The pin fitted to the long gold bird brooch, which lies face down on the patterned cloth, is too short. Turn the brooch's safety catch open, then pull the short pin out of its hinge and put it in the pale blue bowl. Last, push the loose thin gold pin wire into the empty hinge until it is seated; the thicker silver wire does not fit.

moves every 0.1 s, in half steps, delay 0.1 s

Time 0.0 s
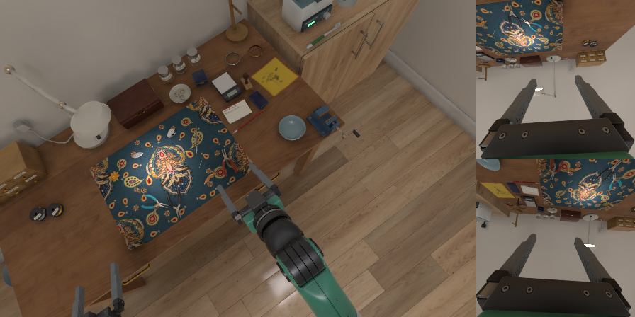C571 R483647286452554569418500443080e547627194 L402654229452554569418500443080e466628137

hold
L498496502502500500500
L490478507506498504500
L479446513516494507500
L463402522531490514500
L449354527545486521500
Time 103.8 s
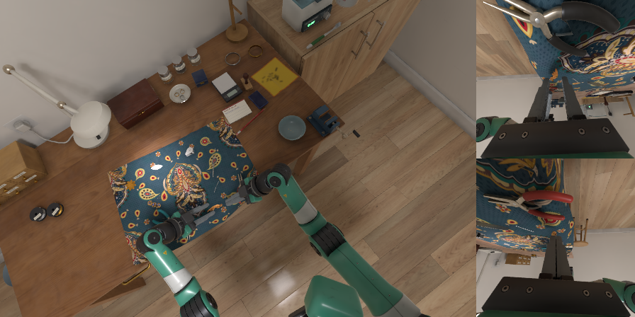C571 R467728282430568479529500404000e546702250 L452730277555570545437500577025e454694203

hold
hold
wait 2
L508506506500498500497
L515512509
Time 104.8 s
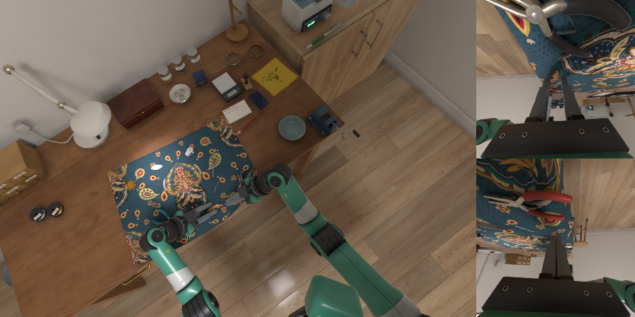C571 R468728282430568479529500404000e546702250 L454733278555571545436500577022e455694203

hold
L500502500
hold
hold
hold
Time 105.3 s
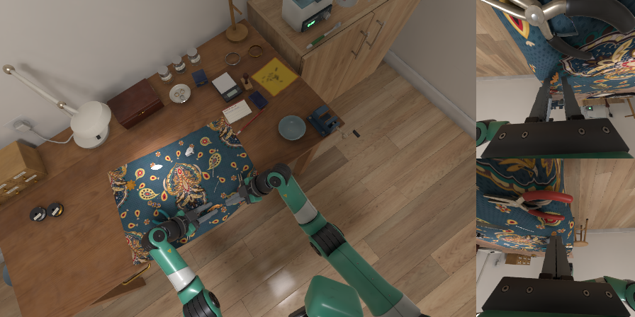C571 R467728282430568479529500404000e546702250 L454734278555571545436500577022e456695203

L500500500500500500497
hold
hold
L500502500500500500497
hold
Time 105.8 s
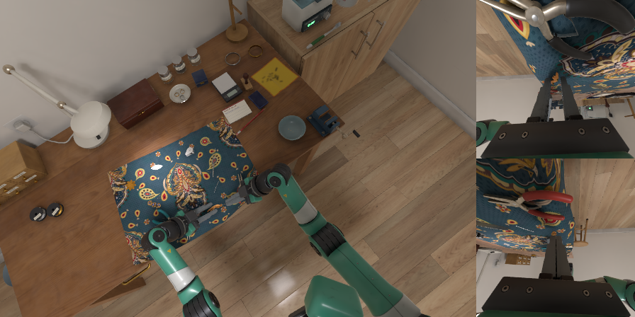C571 R467728282430568479529500404000e546702250 L454734278555571545436500577019e456695203

L500502500500500500497
hold
L500502500500500500497
hold
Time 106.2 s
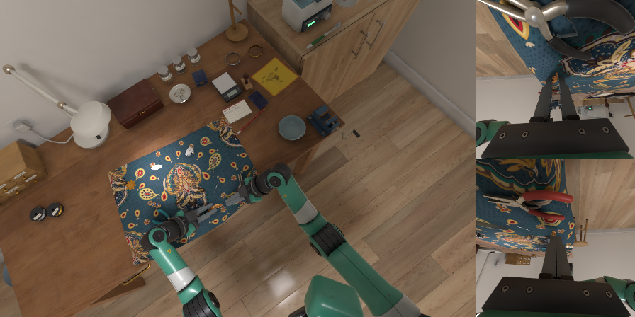C571 R467728282430568479529500404000e546702250 L454734278555570545436500577013e456695203

hold
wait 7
R486504499498506504500 L500502500500500502494
R474510498498514508500 L500502500500500502494
R472514496499514510500 L502502500500500500494
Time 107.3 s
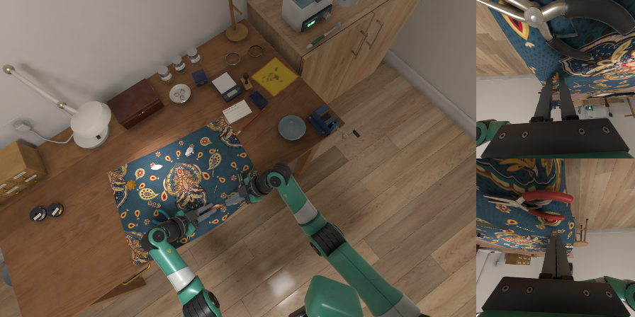C571 R467728282430568479528500404000e546702250 L454734278555570545436500577012e456695203

R478514497498512508500
R486512499
hold
hold
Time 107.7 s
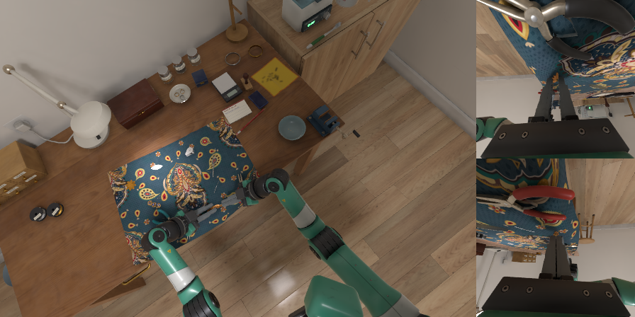C571 R463730281426565483522500402000e546706247 L454734278555570546436500577011e456695203

hold
hold
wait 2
R502504498
R502508498
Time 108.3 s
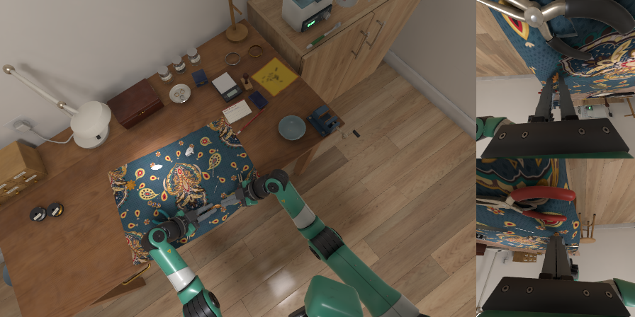C571 R463730281425564483522500402000e546706247 L454734278555570546436500577011e456695203

hold
R500506498
hold
R500502500
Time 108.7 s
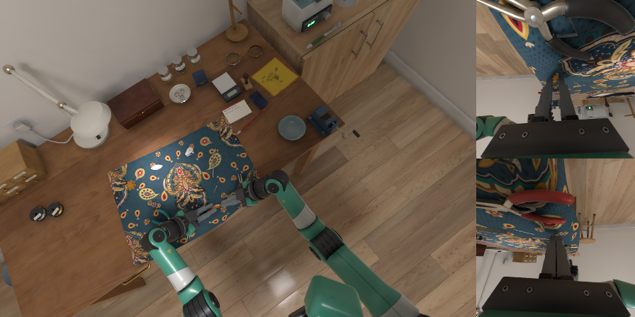C571 R463731281425564483522500402000e546707247 L454734278555570546436500577011e456695203

hold
hold
hold
R500500500
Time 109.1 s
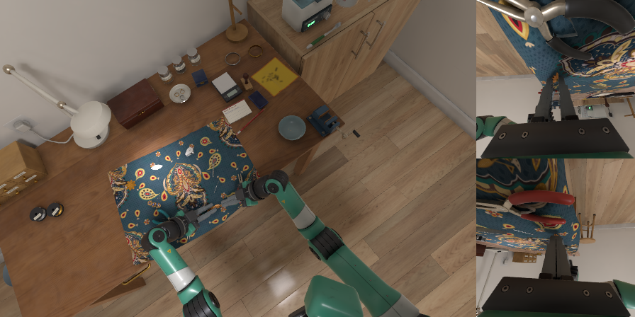C571 R463731281425564483522500402000e546707247 L454734278555570546436500577011e456695203

hold
hold
R500500500
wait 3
R500500502
R500502502
hold
R500502500
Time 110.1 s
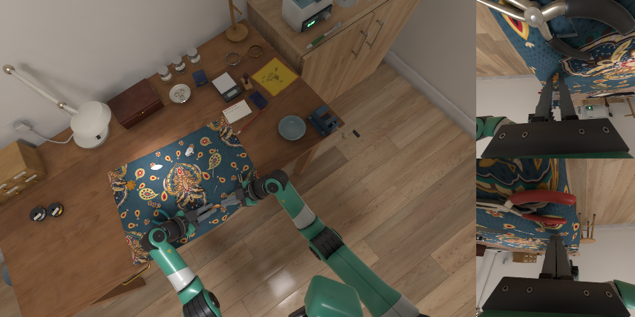C571 R463731281425564483522500402000e546706247 L454734278555570546436500577011e456695203

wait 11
R500500498
hold
hold
hold
hold
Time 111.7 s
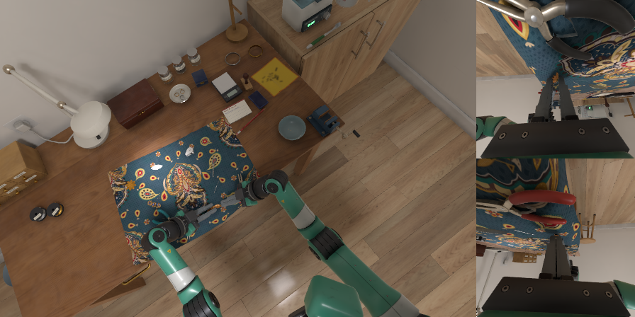C571 R463732281425564483522500402000e546706247 L454734278555570546436500577011e456695203

hold
R502502500
hold
R502504500
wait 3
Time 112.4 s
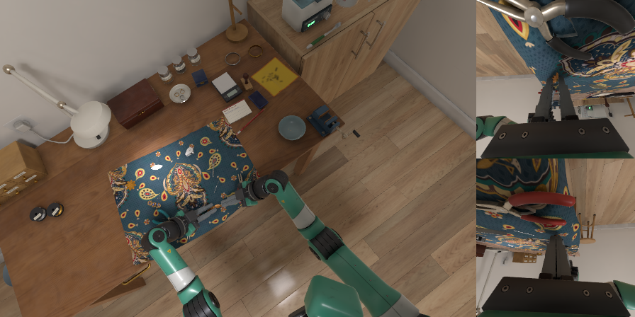C571 R463732281425564483522500402000e546707247 L454734278555570546436500577011e456695203

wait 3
R498500498
R496500498
R494500498
R494500498
R494500498
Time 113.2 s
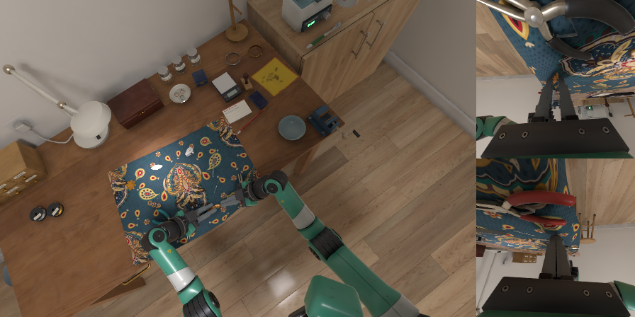C571 R462732281425564483522500402000e546707247 L454734278555570546436500577011e456695203

hold
hold
hold
hold
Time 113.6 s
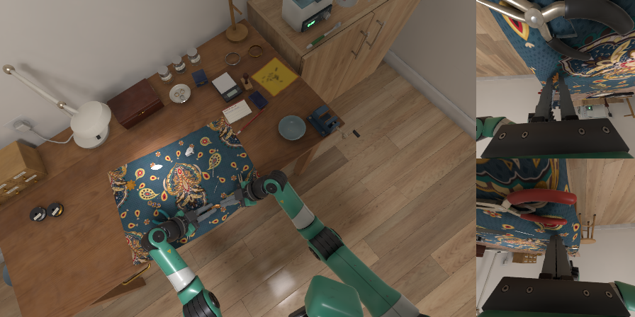C571 R462732281425565484521500402000e545706247 L454734278554570546436500577011e456695203

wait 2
R494500496
hold
R492500496
R492500496 L504500500
R492500496
R492500496
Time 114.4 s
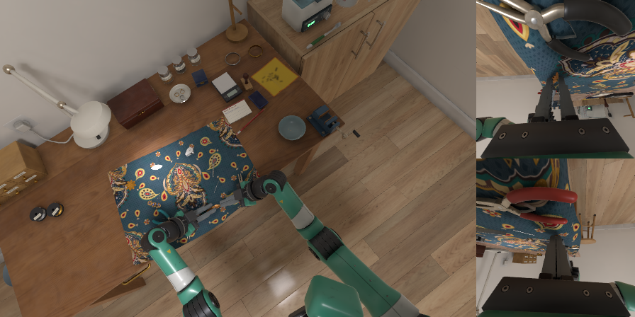C571 R462732281426565484521500402000e545706247 L453734278554571546436500576011e455695203

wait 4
R494500496
hold
hold
R492500496
R492500494
R490500495
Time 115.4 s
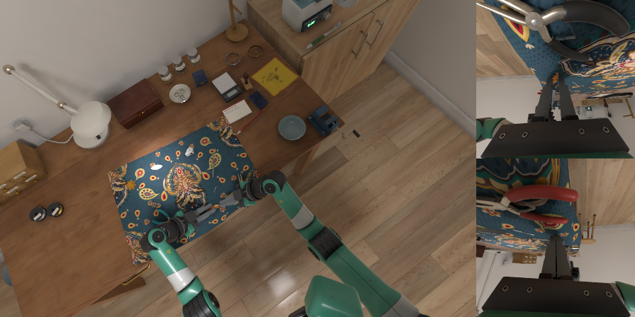C571 R461732281426565484521500402000e545705247 L453734278554571546435500576011e455695203

hold
R490500495
R490500495 L510500501500502498500
hold
R490500495
hold
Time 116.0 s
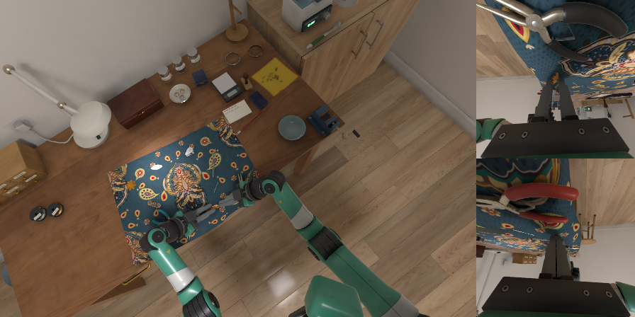C571 R461732281426565484521500402000e545705247 L453734278553571546435499576011e455695203

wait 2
R490500493
R488500493
hold
R488500493
R488500493
